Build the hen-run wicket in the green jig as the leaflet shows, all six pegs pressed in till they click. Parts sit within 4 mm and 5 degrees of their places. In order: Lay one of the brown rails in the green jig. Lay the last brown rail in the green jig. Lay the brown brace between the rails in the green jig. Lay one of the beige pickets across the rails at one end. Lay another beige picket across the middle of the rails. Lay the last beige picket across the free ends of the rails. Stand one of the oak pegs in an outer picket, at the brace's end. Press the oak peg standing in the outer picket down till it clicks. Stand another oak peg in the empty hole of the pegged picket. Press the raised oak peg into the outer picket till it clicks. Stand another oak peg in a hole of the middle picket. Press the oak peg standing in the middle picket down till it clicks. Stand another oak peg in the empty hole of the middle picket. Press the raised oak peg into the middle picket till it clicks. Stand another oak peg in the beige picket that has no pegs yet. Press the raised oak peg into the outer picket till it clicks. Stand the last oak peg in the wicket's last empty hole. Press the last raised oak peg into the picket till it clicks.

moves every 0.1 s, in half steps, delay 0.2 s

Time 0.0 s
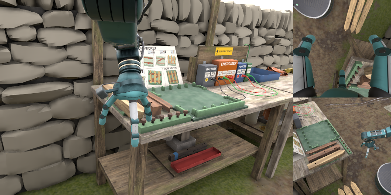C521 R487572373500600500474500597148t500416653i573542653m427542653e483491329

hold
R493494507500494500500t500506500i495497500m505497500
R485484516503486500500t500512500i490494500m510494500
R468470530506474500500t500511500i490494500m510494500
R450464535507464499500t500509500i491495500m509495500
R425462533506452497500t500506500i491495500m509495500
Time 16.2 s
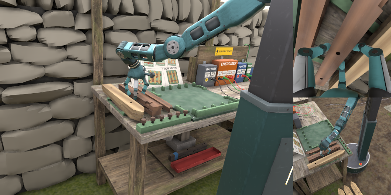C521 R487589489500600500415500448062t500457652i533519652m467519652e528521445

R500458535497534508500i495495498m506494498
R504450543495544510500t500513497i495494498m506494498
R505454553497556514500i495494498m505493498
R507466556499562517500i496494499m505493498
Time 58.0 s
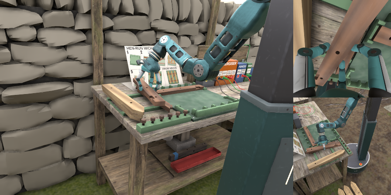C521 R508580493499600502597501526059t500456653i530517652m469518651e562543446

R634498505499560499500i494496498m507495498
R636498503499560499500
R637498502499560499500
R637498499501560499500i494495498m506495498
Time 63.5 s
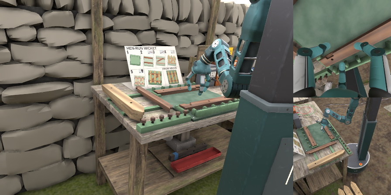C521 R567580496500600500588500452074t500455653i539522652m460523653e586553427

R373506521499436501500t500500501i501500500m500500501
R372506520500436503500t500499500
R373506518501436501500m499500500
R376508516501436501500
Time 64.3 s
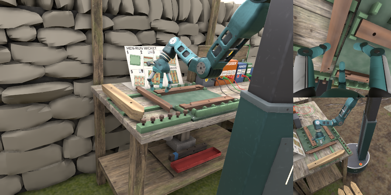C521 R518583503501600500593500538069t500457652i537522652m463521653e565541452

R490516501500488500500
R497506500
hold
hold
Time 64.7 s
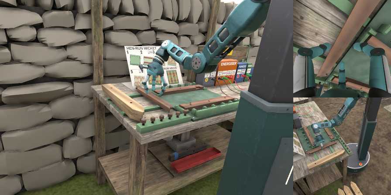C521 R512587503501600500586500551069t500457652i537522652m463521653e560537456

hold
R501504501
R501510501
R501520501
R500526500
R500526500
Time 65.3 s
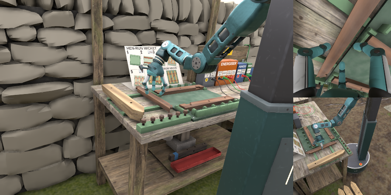C521 R512588504500600500586500551069t500457652i537522652m463521653e560537456

R500524500t500503500i498499500m503498500
R500520500t500508500i493496500m507496500
R500514500t500512500i490494500m511494500
R500506500t500511500i490494500m509495500
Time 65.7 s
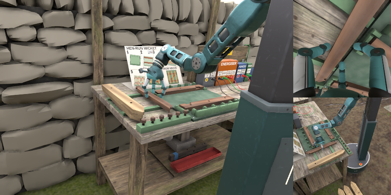C521 R512593504500600500586500551068t500457652i537521652m463521653e560537456

Rt500500499i499500499m502499499
Rt500503498i497498498m504497497
Rt500507497i493496497m508495496
Ri494496498m507496497
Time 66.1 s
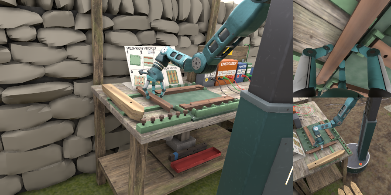C521 R512595504500600500586500551052t500465653i530517653m471517653e560537456

Rt500510498i493495498m508495498
R500496500501500501500t500511497
R501482501m506496499
R507464505503502503500t500510498i495496499m505496499
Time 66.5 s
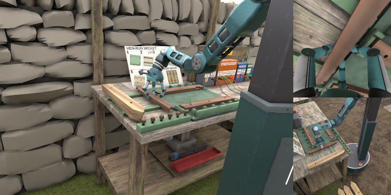C521 R512595504500600500586500551048t500464652i527516651m474515651e560537456

R519442509504508504500i496496498m505495498
R539432513504516504500i496496499m505495498
R570444523500530500500i496495499m505495498
R599466531496542498500i497495499m504495498
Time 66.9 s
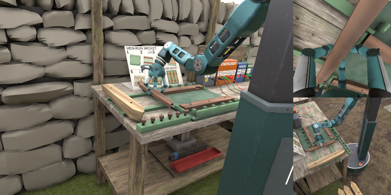C521 R514587505498600502588501548047t500464653i526515651m474515651e562538455

R617484534494550497500t500511497i497495498m504494498
R622494532496552498500i497495498m504494498
R620498531499552499500i497494498m504494498
R620500531500552497500i497494499m504494498
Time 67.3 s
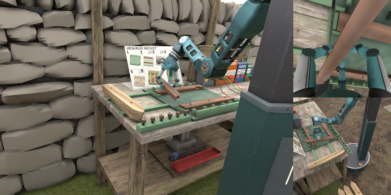C521 R535580511499600501598501520047t500464653i526515651m474515651e571541454

R619502529501552499500i497494499m503494498
R616506526504552499500i498494499m503493499
R601520519503544497500i498494498m503493498
R580532513501536499500i498494498m503493498
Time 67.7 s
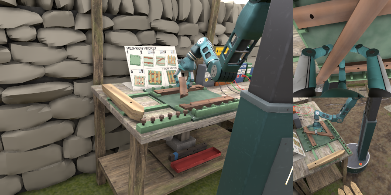C521 R560580517499600501598501482047t500464653i526515651m474515651e582544452

R551538508497524500500i498494498m503493498
R527532505497514500500i498494499m502493499
R510518502i498493499m502493499
R503506500i499493499m502493499
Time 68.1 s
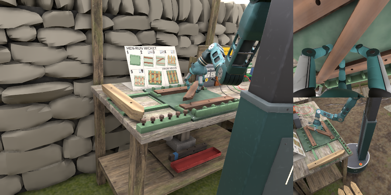C521 R574587519500600500592500460047t500464653i526515651m474515651e588546448

R500500500i499493499m502493498
Ri499493499m502493498
Ri499493499m502493498
Ri499493499m502493499
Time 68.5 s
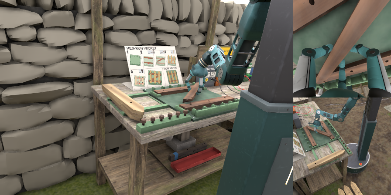C521 R575589520500600500591500459048t500464653i527515651m474515652e588546448

Ri499493499m502493499
Ri499493499m502493499
Ri499493498m502493498
R500500497499500501500i499493498m502493498
R500504497i499493499m502493498
R499512499i499493499m502493498
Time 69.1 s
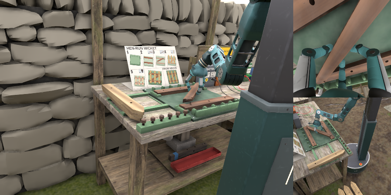C521 R575589520500600500591500459048t500464653i527515651m474515652e588546448

R500520500i499493499m502493498
R500526500t500511496i499493499m502493499
R500526500i499493499m502493499
R499522499i499493499m502493499
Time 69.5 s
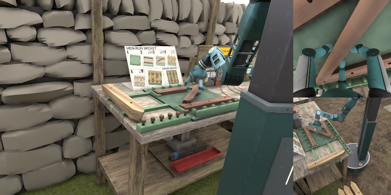C521 R575592519500600500591500459048t500464653i527515651m474515651e588546448

R500514500i499493499m502493499
Ri499493499m502493498
R500500500i499493499m502493498
Ri499493499m502493498
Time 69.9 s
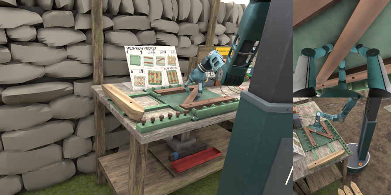C521 R575596519500600499591500459048t500464652i527515651m474515652e588547447

Ri499493499m502493499
R500500500t500508498i499495499m502495499
Rt500503500i500498500m500498500
Rt500499500i501500500m499500500
Rt500499500i501501500m499501500
Rt500499500i502501500m498501500
Rt500498500i503502500m497501500
Rt500495499i507504500m493504500
Rt500495500i507504501m493504501
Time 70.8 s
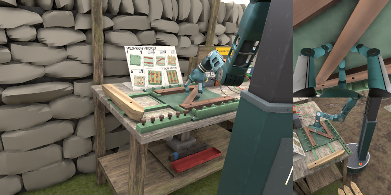C521 R575596520500600500591500459052t500462653i528516651m472516652e588547447

Rt500498500m494503501
hold
Rt500501500m498501500
R500498500
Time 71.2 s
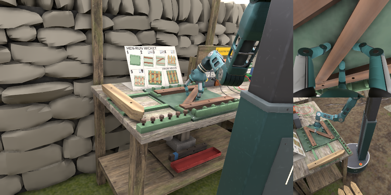C521 R575596519500600500591500459066t500457652i535520652m465520653e588547447

R500496500
R500482500
R496464498500498500500
R480444496500488500500
R459434494500478500500t500497500i503502500m497501500
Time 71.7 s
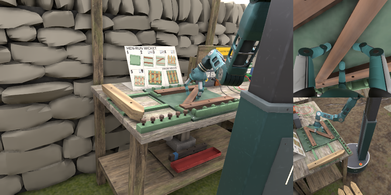C521 R575593519500600500591500459066t500458652i535520652m464521652e588546447

R424446485500470500500t500492500i508505500m493504500
R395470477500466500500t500487500i512507500m488507500
R378492468499466499500
R375498468500468500500
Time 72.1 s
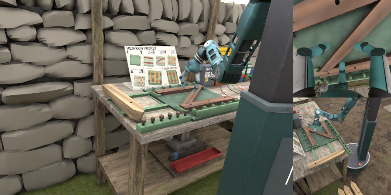C521 R564582517500600500597500475077t500453653i540523652m460523652e585545450

R376502465499468501500m498501500
R377504463499468501500
R380504461499470501500
R380504458499470501500
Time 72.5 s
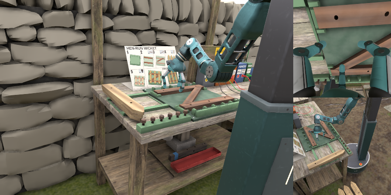C521 R538582511500600500600500498094t500445652i548527652m452528652e575544450

R380502458500470503500
R379502456500470503500
R382500454501470501500
R382498451500470500500
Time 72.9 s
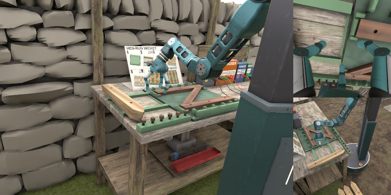C521 R514583502500600499598500519094t500445652i548528652m452528652e564542450

R385498448499472501500
R388496448499474501500
R400496450500476503500
R416496458501478501500
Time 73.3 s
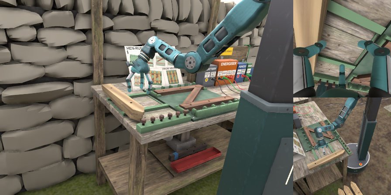C521 R489583492501600499592500539094t500445652i548528652m452528652e551536451

R441496468501484501500
R458496478501490501500
R479498489
hold
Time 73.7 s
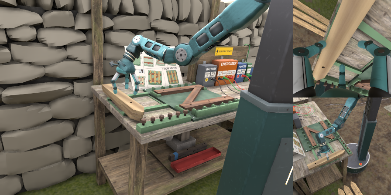C521 R474582484501600500586499551094t500445652i548528652m452528652e539528451

hold
hold
hold
R503506500
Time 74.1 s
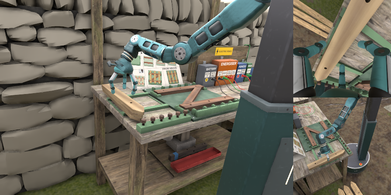C521 R472582483500600500585500552094t500445652i548528652m452528653e538527450

R503514500499500501500
R501524501
R500530500t500503500i497498500m502499500
R500526500t500509500i492496500m507496500
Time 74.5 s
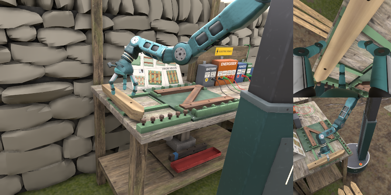C521 R472584483500600499585500552094t500445652i548528652m452528653e538527450

R500518500t500512500i489494500m510494500
R500508500t500507500i495497500m506497500
Rt500501500m502499500
Rt500504499i495497499m505497499
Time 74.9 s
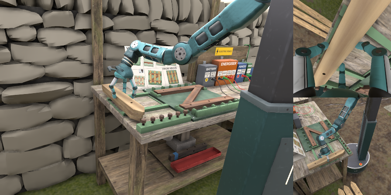C521 R472588483500600499585501552078t500452653i541523652m459524653e538527451

Rt500507499i491495499m508495499
R500502500i492495499m507496499
Rt500513498i490494498m510494498
R501500501500498500500i491494498
R512492510500490500500t500512498i491494498m508495498
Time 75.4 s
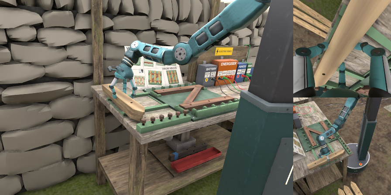C521 R472588483499600499585501552074t500452652i538522652m462522652e538527451

R526482522500480497500i492494499m507495499
R543472542500468497500i493494498m506495499
R557468553500454497500i493494498m505495499
R571472568503444497500i493493498m505495499
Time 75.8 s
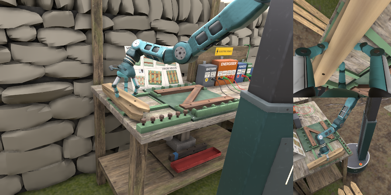C521 R475587485500600499581500558072t500451652i537521652m463521652e539527452

R576478574506436497500i494493499m505494499
R579486580511432498500i491495498m508495498
R577492581514432498500
R574496581517434498500
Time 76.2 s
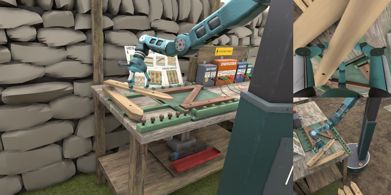C521 R490582500502600503549497587072t500451652i536521652m463521652e540519462

R571496581519434497500
R569498581521434497500
R567498579520434498500
R570500574517434501500
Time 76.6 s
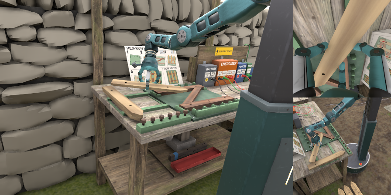C521 R505581517499599515504485599071t500451652i536521652m464521652e543511471

R574498566511434501500
R581498553507434499500
R586498543501434499500
R594500528496434493500
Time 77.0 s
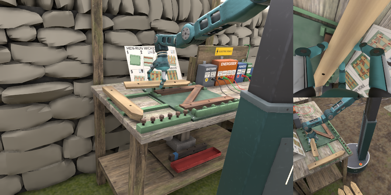C521 R520581532489597523460475588071t500451652i535520652m464521652e549509477

R597498520492434488500
R600498512491434484500
R606500509491434481500
R609500506492434480500
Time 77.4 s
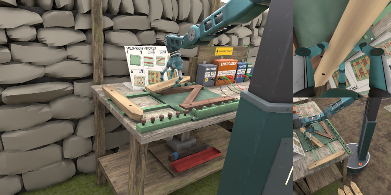C521 R539581538485598513423480561071t500451652i535520652m464521652e558510480

R610500508494434484500
R612502506496432487500
R613502505498432489500
R615506501499432490500i493495499m506495499
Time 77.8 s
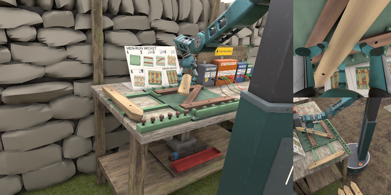C521 R562581539493600503402493520071t500451652i535520652m464521652e566517478

R613510497499432490500i493495498m506495499
R602518493499438493500i493494498m506495499
R584520491502448496500i493494499m506495499
R563520491501462499500i493494499m506495499
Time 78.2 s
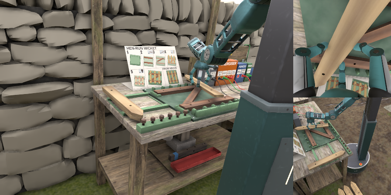C521 R586583539499600500404499473071t500451652i535520652m464521652e577529470

R541516492501474499500i493494498m506494498
R520508498501486499500i493494498m506494498
Ri493494498m506494498
Ri494494498m506494499
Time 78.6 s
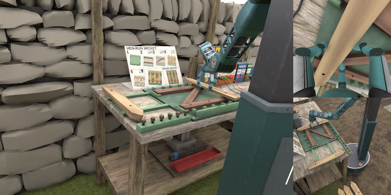C521 R598587538500600500414500450070t500451652i535520652m464521652e584536464

Ri494494498m506494499
Ri494494498m505494499
Ri494494498m506494498
Ri494494498m506494498
Ri494494498m505494498
Ri494494499m505494499
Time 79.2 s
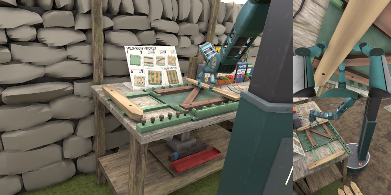C521 R598587538500600500414500449070t500451652i535520652m465520652e585537463

R499500499i494494499m505494499
R497502497500502497500i494493498m505494499
R497506497i494493498m505493498
R497510497i494493498m505493498
R499512499i494493498m505493498
R500512500i494493498m505494499
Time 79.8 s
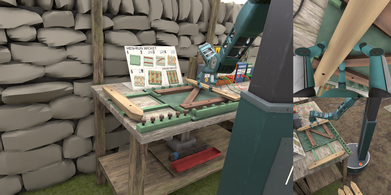C521 R597588537501600500414501450070t500451652i535520652m464521652e584537463

R500510500i494493498m505493499
R500508500i495493498m505493499
R500504500i495493498m505493499
Ri495493499m505493499
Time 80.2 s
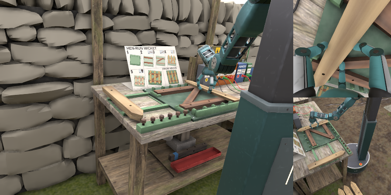C521 R597591537501600500414501450070t500451652i535520652m464521652e584537462

Ri495493499m505493499
Ri495493499m505493499
Rt500510499i496495499m503495499
Rt500503500i499498500m501498500
Rt500499500i501500500m499500500
Rt500499500i501501500m499501500
Rt500499500i502501500m498501500
Rt500498500i502501500m498501500
Rt500495500i507504500m493504500
Rt500493500i511506500m488507500
Rt500496500m486508500
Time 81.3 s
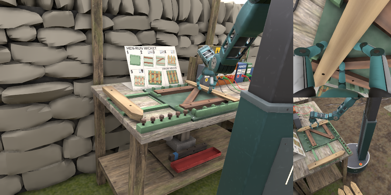C521 R597591537501600500414501450075t500448653i537521652m463521652e584537462

Rt500501500i505503500m489507500
Rt500503500m492504500
R500500500
R500498500499502501500m498501500
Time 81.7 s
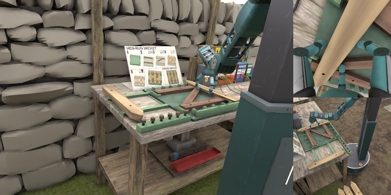C521 R597591537501600501414501450096t500443653i547527652m450529652e584537462

R500488500499510501500m501500500
R499478501497520500500m504498501
R486470502497534500500m505497500
R467468503497546500500t500499500i501501500m504498500
